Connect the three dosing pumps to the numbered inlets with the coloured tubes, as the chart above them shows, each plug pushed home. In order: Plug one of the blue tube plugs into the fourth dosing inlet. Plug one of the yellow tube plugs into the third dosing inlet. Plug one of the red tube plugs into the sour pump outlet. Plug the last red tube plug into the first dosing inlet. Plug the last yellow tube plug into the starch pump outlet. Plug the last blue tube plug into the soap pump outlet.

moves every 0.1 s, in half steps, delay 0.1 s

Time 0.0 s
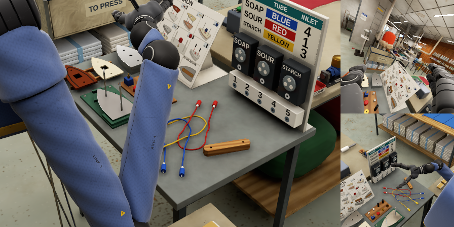C537 R476645584494506600590458508152t500408677i515590678m485590678e468721427

R496498501
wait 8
R498498502500500498500t500501500i500499500m500499500
R500502500497500492500t500509500i500491500m500491500
R506506499493500483500t500512500i500488500m500488500
R513514496489498467500t500511499i500489499m500489499
R519522495482494452500t500508499i500490499m500490499
R525528492476492439500t500506500i500489500m500489500
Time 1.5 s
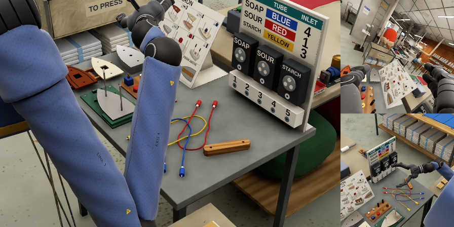C537 R478647583495512599584447510135t500420677i515578678m485578678e474719426

R531532491473488432500t500506500i500488500m500488500
R530534487472484430500t500506500i500488500m500488500
R530534485472482430500t500507500i500488500m500488500
R526534484470478430500t500508500i500488500m500488500e592428505
R523534482468474430500t500509500i500488500m500488500e589430512
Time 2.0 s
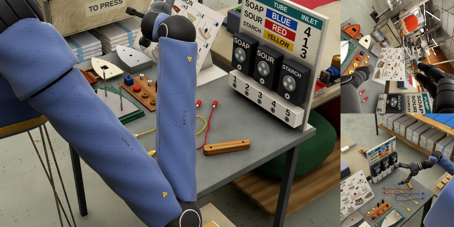C537 R486656580499535594538414533107t500431677i515560678m485560678e498703424

R525536480469470432500t500509500i500488496m500488496
R523536480469468436500t500509500i500488491m500488491
R521536478469466436500t500510500i500487484m500487484
R520538476470462438500t500510500i500488487m500488487
R518538475468460440500t500511494i500489492m500489492e567418501
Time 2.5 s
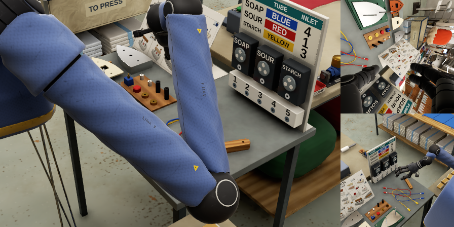C537 R493667574505558582472422556071t500445677i515539668m485539668e517687427

R516536473468458442500t500512488i500490497m500490497e577392489
R516536471467454445500t500512484i500494499m500494499e577382485
R513538469467452447500t500512488i500495500m500495500e567386489
R511536470467450449500t500509494i500498500m500498500e560390492
R509536468468448453500t500507498e550396498
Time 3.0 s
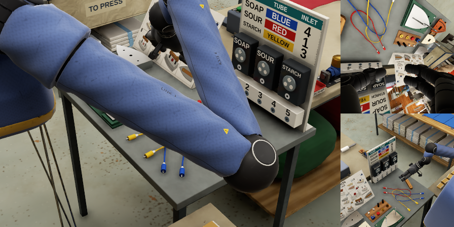C537 R499678566511574566419468549038t500465661i515526660m485526660e534662427

R507536468466446455500t500505500e545402505
R507538466467444457500t500505500e538408508
R507536466467442459500e532412509
R505538467467442461500e528418512
R504538465466440463500e525426516
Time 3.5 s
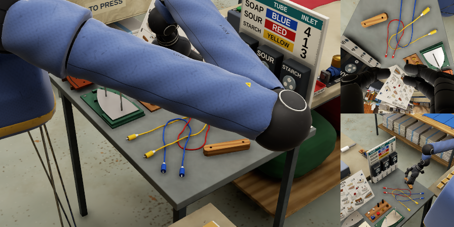C537 R502689557517585549401516505028t500474659i515525660m485525660e546637429

R502538465466440465500e520434523
R500538465467438469500e514442524
R498538466467436471500e514440522
R498538466467436473500e517420528
R498536466467438475500e520400535
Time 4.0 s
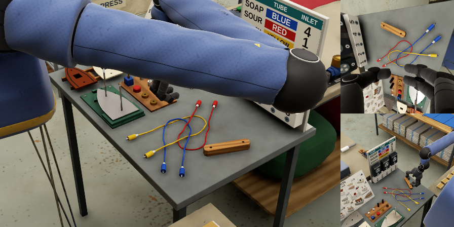C537 R503701547521592534425538445028t500474659i515525660m485525660e551620436

R498536466470436477500e515396532
R496538464472434480500e508406523
R498540462475432482500e501434506
R498542462477430482500e499486484
R496542462475430486500e499518470
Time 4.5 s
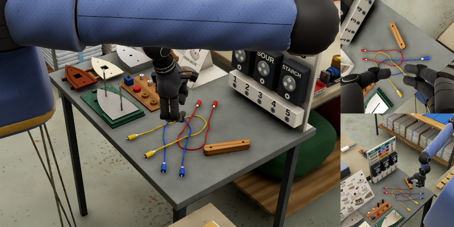C537 R504712538525594524479529407028t500474659i515525660m485525660e554596446

R496542464474432488500e499526472
R497540468470432493500e496518487
R495540470465432500500e498512498
R495540472463434506500e498506511
R496540474461436510500
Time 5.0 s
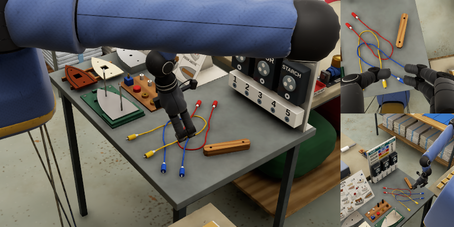C537 R504724528521597514542504409028t500474659i515525660m485525660e554600444

R498538476460436515500
R498540474461436519500
R496542476465436524500
R496542476470436525500e500512535
R496540478477440522500
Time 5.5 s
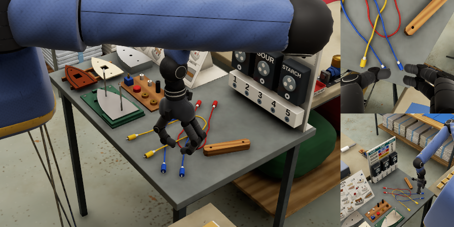C537 R503735520506599488586489450028t500474659i515525660m485525660e554602454

R497536482485448519500
R496526488490462514500
R499514492495474509500
R497506496499486504500
hold
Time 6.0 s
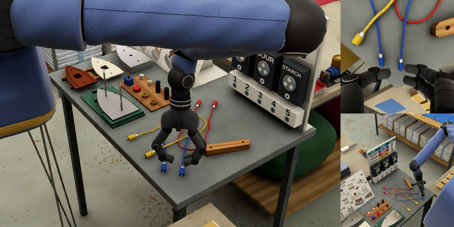C537 R503744516498597476600499491028t500474659i515525660m485525660e554606460

hold
hold
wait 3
R496494501
hold
hold
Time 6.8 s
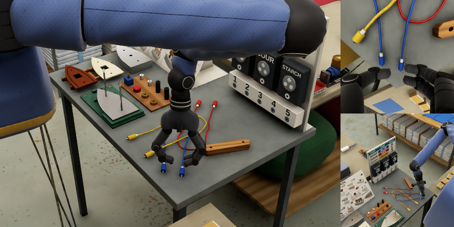C537 R502744516498597476600500493028t500474659i515525660m485525660e554606460

hold
R500504502502500502500
R503512506505500505500
R507522507506502509500
R509530507508502511500
R507530505508502509500
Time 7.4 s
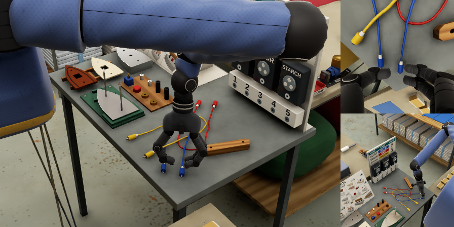C537 R503747517495597478600504493028t500474659i515525660m485525660e554607456

R505524503505500505500
R498514502
R496508503
hold
R498500500
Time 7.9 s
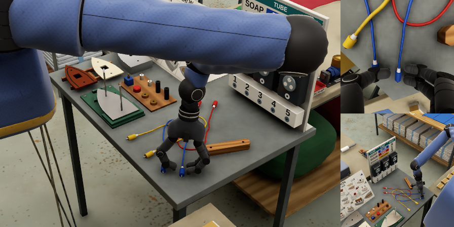C537 R505753517490598481599509493028t500474659i515524660m485525660e554612452

hold
hold
hold
Rt500504500i500495500m500495500
hold
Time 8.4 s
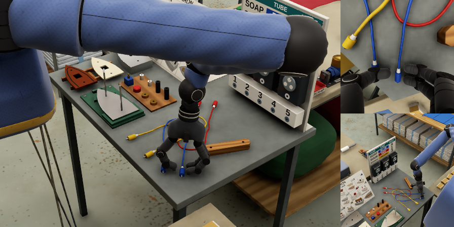C537 R505753517490598482599509493027t500474659i515524660m485525660e553612452

Ri500495500m500495500
Rt500503500i500495500m500495500
Rt500503500i500495500m500495500
Rt500503500i500495501m500495500
Rt500504500i500495501m500495500
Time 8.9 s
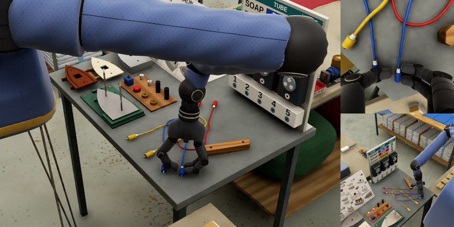C537 R505753517490598482599509493014t500480659i515516660m485517660e553612452

Rt500504500i500495500m500495500
Rt500504500i500495500m500495500
Rt500499499i500495499m500500499
Rt500501499i500499499m500498498
Rt500507496i500495497m500493496
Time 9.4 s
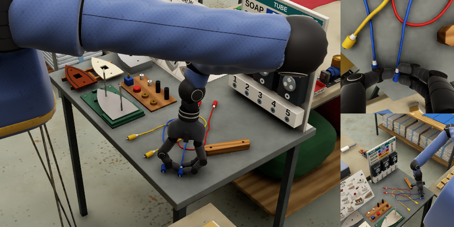C537 R505753517490598482599509493007t500482659i515511661m485513661e553612452

Rt500505498i500498498m500495498
hold
R498496500t500505498i500497499
R498494500t500506497i500497498
R498486502500504498500i500496498m500494497
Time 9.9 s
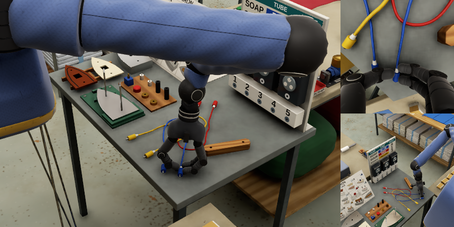C537 R505753517490598482599509493006t500483659i515510660m485513661e553612452

R499476504501512496500
R503468508503524491500
R510466511506536487500t500507496i500495497m500492496e502480473
R517466515509548480500e503480467
R524468522516560475500t500508496e498488464
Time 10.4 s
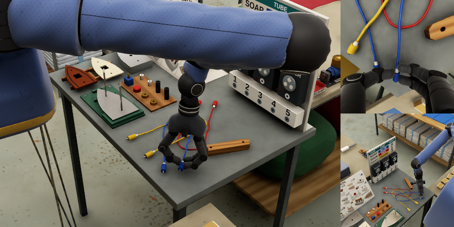C537 R506747519493599485597503477006t500483659i515510660m485513661e554608449

R527472526520564474500
R529478528526564475500t500509495i500494497m500491496
R529484530529564477500
R531486529531566479500t500510494i500493496m500490495
R533488531532566483500
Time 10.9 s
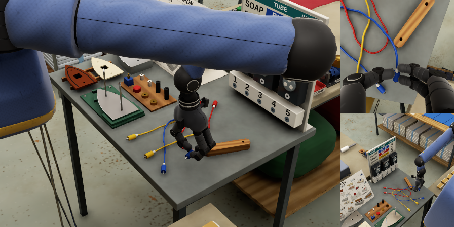C537 R514741526511599504569495427006t500483659i515509660m485513661e553608439

R534490533534564486500t500511494i500492496m500489494e492522453
R534492533533566492500e490522463
R538490534530568499500t500512493i500492495m500488494
R538492536527568504500
R539494538526568508500t500513492i500491494m500487493
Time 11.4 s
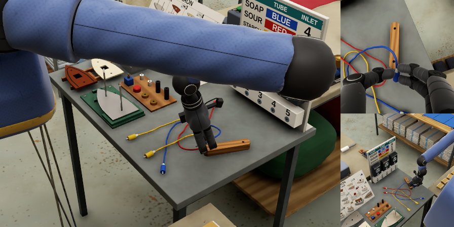C537 R525738534526595519514516402005t500483659i515509660m485513661e552613431

R541494538526568510500
R540494536524568512500t500514492i500490494m500486493e497516492
R540496536524568512500e498516498
R541494540524568512500t500515491i500489494m500485492e498516502
R541496538523568515500
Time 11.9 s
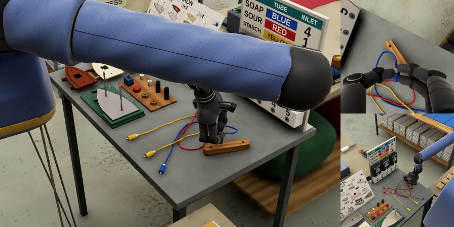C537 R535738543530593522459533415005t500483659i515509660m485513662e551617431

R541496538523568515500t500516490i500488493m500484491
R540500536521568517500
R540498536519568517500t500518489i500487492
R540500536517568519500
R541500538514568522500e501514530
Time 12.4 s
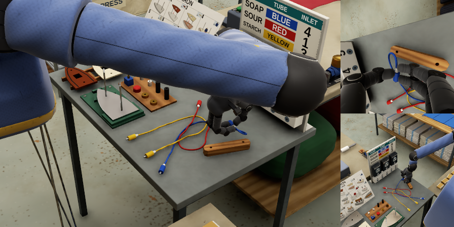C537 R548738554530593522411535470005t500483659i515509660m485513662e550623435

R543500538510568523500
R543500538508568521500m500483491
R540502536506570521500
R543502538507570519500
R542502536507568517500
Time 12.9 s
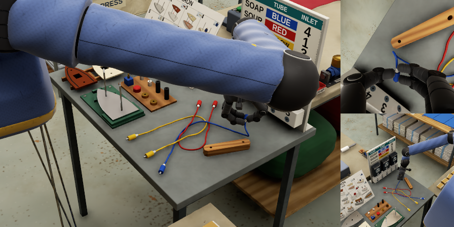C537 R559739563521597515407515532005t500484660i515509661m485513662e550628446

R540506534508566513500
R537506530508558509500e496516537
R533506527507546505500
R526502520504530501500
R514502512502516500500
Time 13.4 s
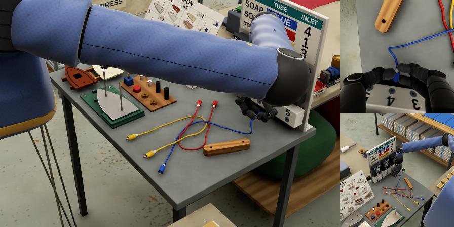C537 R570741571516598511437501577005t500484660i515509661m485513662e549632456

R505498507
hold
R498496502
hold
R498498500500500500500
hold
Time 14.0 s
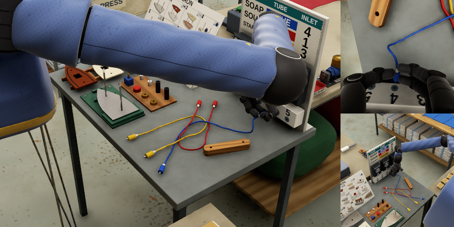C537 R573741573517598511442500582005t500484660i515509661m485513662e549633458

hold
hold
R501496504
R505496505
R509494507502500498500
R513494508
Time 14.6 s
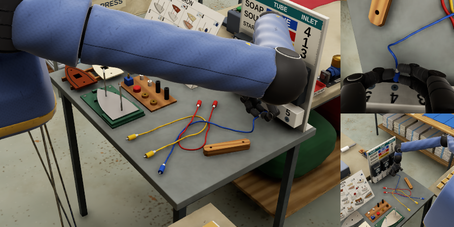C537 R574741573516598511442500582005t500484660i515509661m485513662e549633459

R516496510
R514496510
R512496510
R512496512502498498500
R512498512
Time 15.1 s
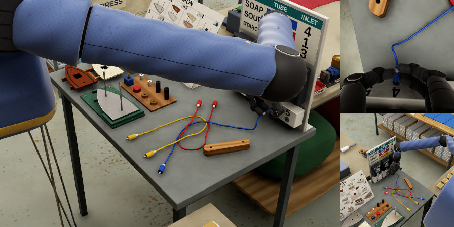C537 R577741575517598512442500582005t500484660i515509661m485513662e549633461

R514498512
R514496512
R512496512
R510496509
hold
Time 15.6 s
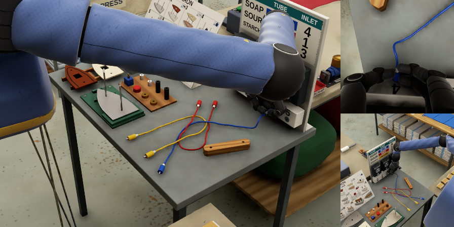C537 R580741577517598512441500581005t500484660i515509661m485514662e549633462

hold
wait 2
R505496505t500516490i500489493m500485491
R500496502t500506494i500499496m500495494
R498496502t500495499i500511499m500506497
R498494502t500490501i500515500m500510498
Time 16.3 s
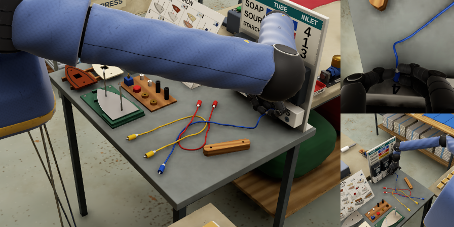C537 R580741577518598513442500581006t500484659i515510660m485514661e549633462

Rt500489502i500514501m500511500
Rt500494500i500507500m500510500
Rt500499499i500502500m500507501
Rm500503500
R494494499m500499500
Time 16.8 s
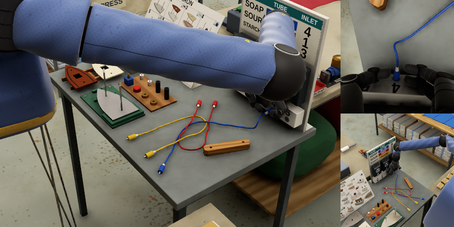C537 R580741577518598513442500581029t500474659i515524660m485527660e549633462

R489488496m500497500
R482480491498496500500
R473472486498486498500
R458468479497470494500
R443468471494456489500
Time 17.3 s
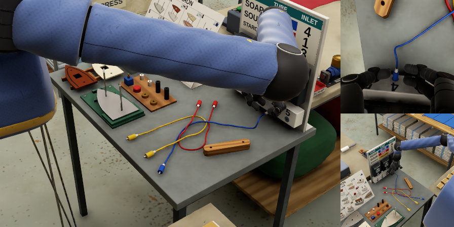C537 R577738575518598513438501579027t500474659i515524660m485525660e550631459

R427474465493440483500e506476450
R415480463494428477500e504476440
R411486462493422473500e502482439
R409492462491420471500e500488441
R407496465488420474500e499488458
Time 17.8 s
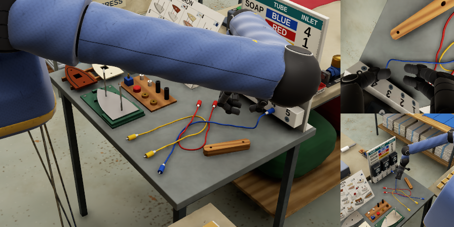C537 R558732567527594520408519534027t500474659i515524660m485525660e551625445

R407496465482422479500
R407498465479422481500
R405498465477422482500
R405500467475422484500
R407502467473420484500e504486512
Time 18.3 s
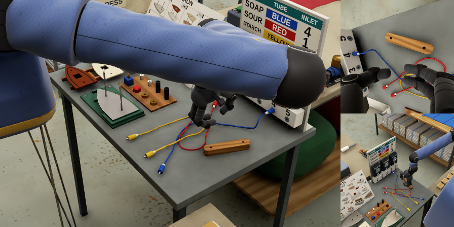C537 R534731557530592526416538461027t500474659i515524660m485525660e551621439

R407506467473420486500e505486515
R407506467474420488500e503488520
R412508468473422494500e504490522
R414508470470424501500
R419510473465426512500
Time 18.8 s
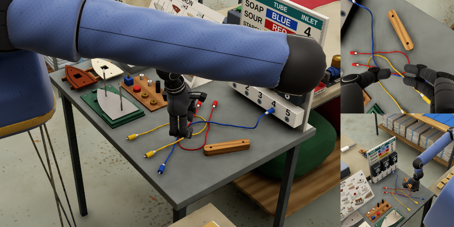C537 R511733548523594524471530409027t500474659i515524660m485525660e552618445

R425510476463428520500
R432514479462432531500
R434518480463434536500e499492557
R441520483471438535500e501470567
R449520484479446532500e498474563
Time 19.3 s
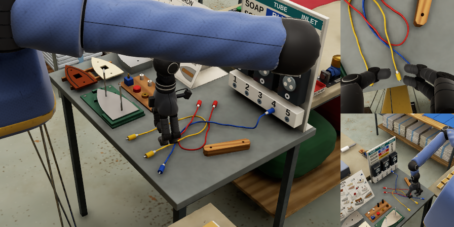C537 R489739540493600497537500407027t500474659i515524660m485525660e553616459

R462516490488462524500
R477512494492476515500
R487506496497488507500
R494502501498496502500
hold
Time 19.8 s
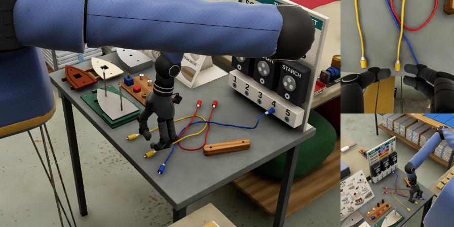C537 R482742537481597486560500420027t500474659i515524660m485525660e552614469

hold
hold
R498504500
R496514499
R496528499500498500500
R494538499
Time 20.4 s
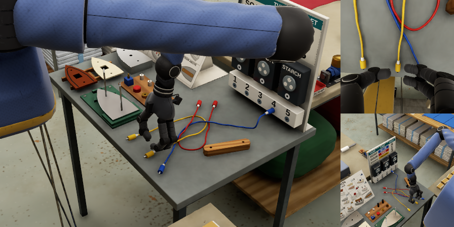C537 R482744537481597485560500420027t500474659i515524660m485525660e552615470

R496538499
R496532499
R498520500
R498508500
R498502500
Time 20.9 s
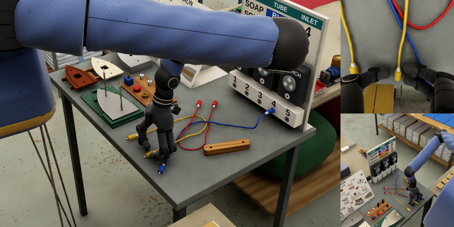C537 R481753537481597485561500421027t500474659i515524660m485525660e551622470

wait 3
Ri500501502
hold
hold
Rt500505500i500496501m500495500
hold
Ri500496501m500495500
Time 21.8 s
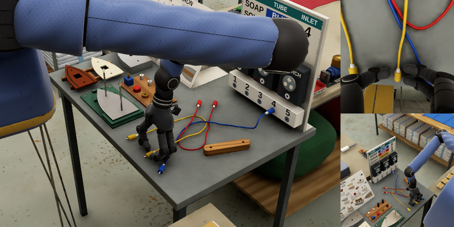C537 R481753537481597485561500421025t500476659i515523659m485524660e551622470

Rt500503500i500496501m500495500
Rt500503500i500496501m500495500
Rt500503500i500496501m500495500
Rt500503500i500496501m500495500
Rt500504500i500496501m500495500
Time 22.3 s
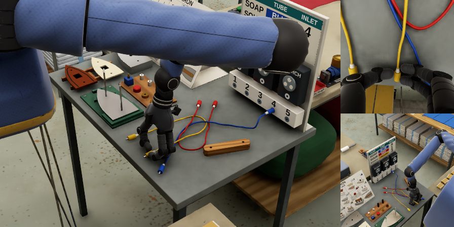C537 R481753537481597485561500421012t500482659i515516659m485515660e551622470

Rt500499500i500496501m500501500
Ri500496501
Rt500503498i500499499m500497498
Rt500510495i500495497m500491496
Rt500515492i500491495m500487494
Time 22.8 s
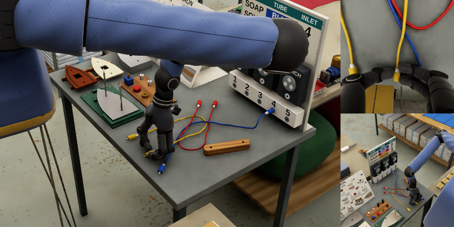C537 R481753537481597485561500421009t500482659i515511659m485515660e551622470

Rt500516491i500490494m500486493
R498498500i500490494
R498494500t500516490i500490494m500485492
R500486502500504498500
R503476504501510496500t500513492i500492496m500487494
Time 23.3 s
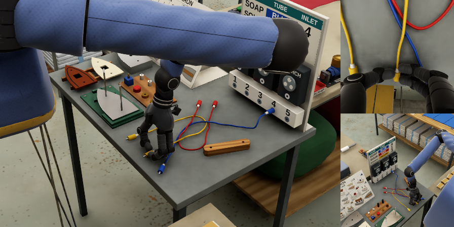C537 R481753537481597485561500421006t500484659i515511659m485515660e551622470

R510468509504520489500t500512493i500493497m500488495
R518462513507534483500
R529462517514546475500i500492496m500487494e507474468
R538468522521556470500t500515491i500490495m500486493
R543474527527560469500t500516490i500489494m500484492
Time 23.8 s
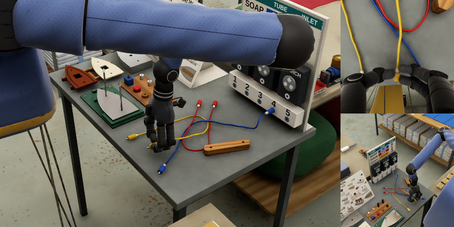C537 R486745540490599495540499408006t500484659i515511659m485514661e552617465

R547478529530560473500t500517489i500488494m500484491
R550484530533562476500
R552488532534564482500m500483491
R556488535531566489500e497520458
R561488539528568497500e498512464
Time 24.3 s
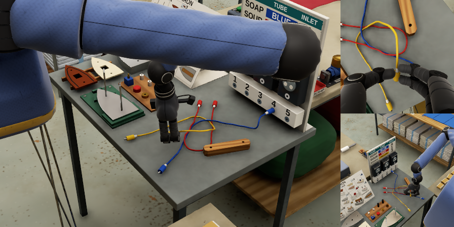C537 R500740548516597519487521403005t500484659i515510659m485514661e553618455

R563490540525568504500e497512470
R563492540522568509500e499514472
R566492542522570513500e496516476
R566494542521570515500e497518480
R566496542521570515500e498518486
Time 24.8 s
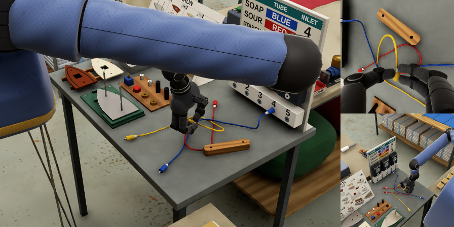C537 R518738558526593526433537436005t500484659i515510659m485514662e552621450

R566494542521568515500e496518490
R566496542521568515500e497520492
R565498540519568517500e496520499
R566498542515568520500
R568498544512568522500
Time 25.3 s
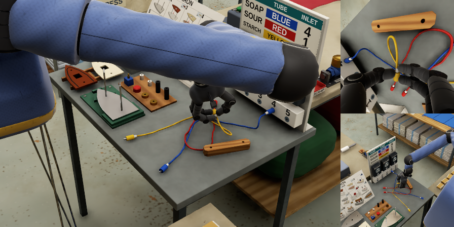C537 R536738569527593526405529496005t500484659i515510659m485514662e551625450

R566500544508570523500
R564502544506570521500
R564504542503568520500
R562506543505566515500e493516554
R555508538506558511500e492516548
